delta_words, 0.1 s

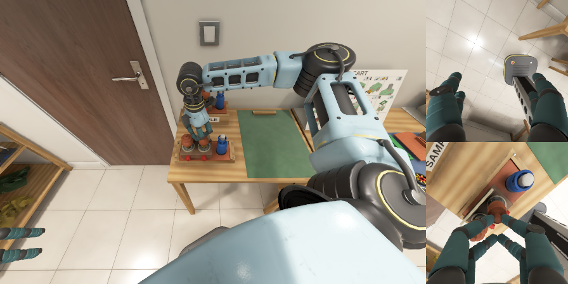R -53 417 352, 2 100 0, 71 -2 -70, 8, tips 18 -11 131, 19 13 131, -19 7 129, -19 -6 129. L -403 334 -19, 0 100 0, 88 0 47, 112, tips 19 66 131, 19 -66 131, -19 -66 131, -19 66 131. Base. Head -28 53. Camera 593, 0 80 61, 100 0 0

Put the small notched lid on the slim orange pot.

R down 3 close 8t500505498i500492497m500498499r500502499 B500500500
